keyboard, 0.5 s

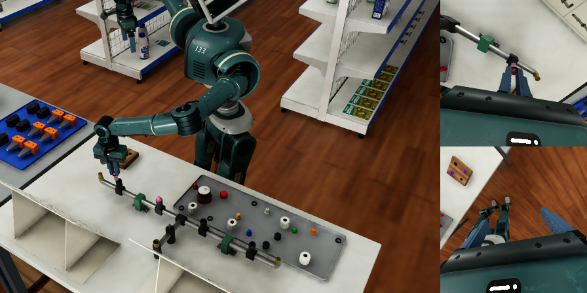R -381 901 1747, 0 100 0, -44 0 90, 110. L -375 1132 1192, 0 100 1, -97 0 22, 11. Base. Camera 2127, 1 65 76, 100 -1 0

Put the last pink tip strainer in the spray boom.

L> d2 f6 w6 x3
